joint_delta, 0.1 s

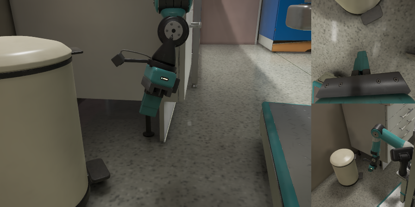R joints -16 58 122 -10 -18 -14, 614 59 209, 25 25 -94, 50 -86 -9, 0. Torso joints 138. Camera 429 590 439, 28 -89 -36, -96 -29 -2

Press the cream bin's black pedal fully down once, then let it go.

R515579419491419478501
